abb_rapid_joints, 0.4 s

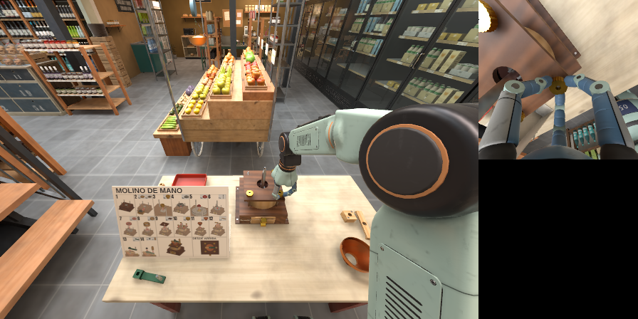R joints -5 18 101 -1 51 169, 464 41 176, 0 0 -100, -96 -29 0, 22, tips 0 -19 145, 17 10 146, -14 12 146. Torso joints 222. Base. Head 0 41. Camera 59 210 717, 75 0 -66, 0 -100 0
MoveAbsJ [-5.0,18.3,101.1,-1.0,50.8,168.6], vmax, fine, tool0;
g_MoveTo 22.2;
Set_thumb [0.0,-19.2,145.3];
Set_index [16.8,9.8,145.5];
Set_middle [-14.4,12.0,145.6];
Set_torso [221.6];
Set_base [0.0,0.0,0.0];
Set_head [-0.1,41.4];

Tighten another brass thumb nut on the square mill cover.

MoveAbsJ [-4.9,18.0,101.4,-0.9,50.3,145.2], vmax, fine, tool0;
g_MoveTo 36.4;
Set_thumb [0.0,-27.8,145.6];
Set_index [23.5,13.1,146.0];
Set_middle [-23.3,15.2,146.0];
